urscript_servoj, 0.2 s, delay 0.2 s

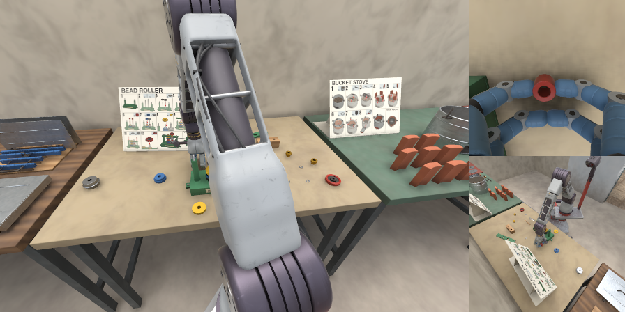R joints 34 39 103 0 38 13, 767 -314 3, 0 0 -100, 68 -73 0, 18, tips 19 -19 129, 18 15 129, -18 6 125, -18 -7 125. Torso joints 344. Head -56 37. Camera 283 118 530, 45 -66 -60, -82 -57 0
servoj([0.5939, 0.6816, 1.8043, -0.0050, 0.6556, 0.2351])
rq_move(219)
set_thumb([0.019, -0.019, 0.129])
set_index([0.018, 0.015, 0.129])
set_middle([-0.018, 0.006, 0.125])
set_ring([-0.018, -0.007, 0.125])
set_torso([0.344])
set_head([-0.9687, 0.6456])

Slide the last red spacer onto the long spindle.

servoj([0.5990, 0.5961, 1.8049, -0.0043, 0.7400, 0.2293])
rq_move(250)
set_thumb([0.018, -0.008, 0.125])
set_index([0.018, 0.000, 0.122])
set_middle([-0.018, 0.000, 0.123])
set_ring([-0.018, 0.000, 0.123])
set_head([-0.9663, 0.6462])
